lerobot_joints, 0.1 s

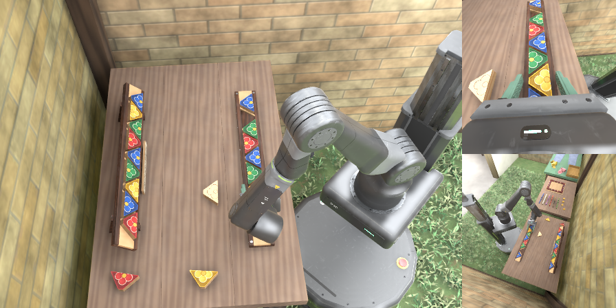R joints 26 51 99 123 -68 148, 306 -273 38, -56 -60 -58, -73 68 0, 68. Torso joints 420. Base. Camera 845 130 1264, -39 -37 -84, -68 73 0
{"j1.pos": 25.8, "j2.pos": 50.8, "j3.pos": 98.9, "j4.pos": 122.7, "j5.pos": -67.8, "j6.pos": 148.4, "grip.pos": 62, "t1.pos": 420.2, "forward.pos": 0.0, "left.pos": 0.0, "turn_left.pos": 0.0}

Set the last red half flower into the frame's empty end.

{"j1.pos": 25.1, "j2.pos": 47.5, "j3.pos": 98.4, "j4.pos": 123.0, "j5.pos": -69.3, "j6.pos": 144.5, "grip.pos": 62, "t1.pos": 420.4, "forward.pos": -0.2, "left.pos": 0.0, "turn_left.pos": 0.0}
